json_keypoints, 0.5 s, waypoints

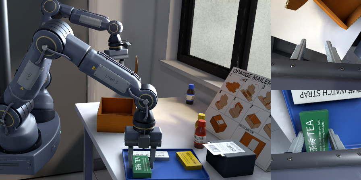R 496 -364 830, -1 1 -100, 100 -1 -1, 55. L 424 250 973, 8 -7 -99, -84 -54 -3, 44. Base. Camera 389 -1244 1328, 8 96 -28, 100 -7 5
{"right": {"points": [496.5, -364.8, 949.8, 458.6, -363.7, 830.0, 533.1, -364.4, 829.6]}, "left": {"points": [415.0, 259.4, 1092.4, 397.3, 233.1, 972.3, 451.6, 267.7, 974.0]}, "base": [0.0, 0.0, 0.000]}

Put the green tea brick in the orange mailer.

{"right": {"points": [496.5, -364.6, 983.0, 460.7, -363.5, 863.2, 531.4, -364.2, 862.9]}, "left": {"points": [414.9, 259.5, 1092.4, 397.2, 233.2, 972.3, 451.5, 267.8, 974.0]}, "base": [0.0, -0.2, 0.000]}
